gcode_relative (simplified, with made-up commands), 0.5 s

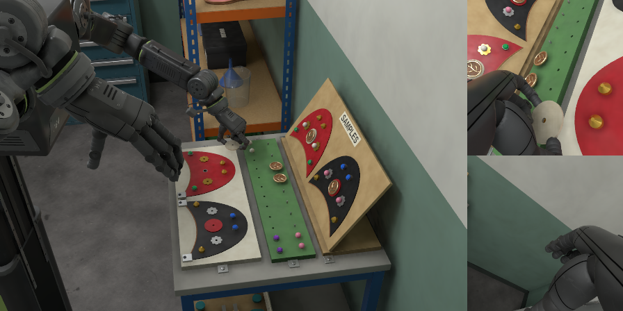R 365 -388 546, 0 0 -100, 100 0 0, 81, tips 13 -10 103, 18 89 104, 3 90 105, -11 90 102, -24 88 86. L 433 333 43, 0 1 -100, -89 45 0, 25, tips 13 -13 90, 14 -66 91, 5 -37 55, -9 -35 49, -18 -34 44. Base. Camera 517 -871 923, -5 80 -60, 100 5 -2

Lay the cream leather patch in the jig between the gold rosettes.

T1 G91 G1 X-0.4 Y-0.2 Z0.0
T2 G91 G1 X-58.8 Y-43.2 Z-29.9 A0.2 B0.2 C-1.7 S10.9
